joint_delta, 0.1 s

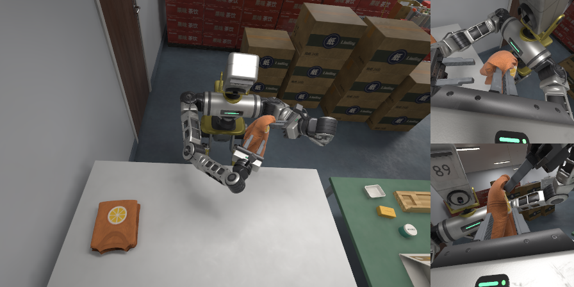R joints 79 -5 -40 51 151 -106 -58, 373 70 1207, -87 48 11, 48 88 0, 41. L joints 102 38 -52 80 154 -111 -48, 323 132 1257, -55 -61 -57, -74 67 0, 5. Torso joints 353. Base. Camera 935 -180 1892, -62 9 -78, 2 99 10

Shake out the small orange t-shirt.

R494475500505506501503500 L500499500499501500500495 B500500500
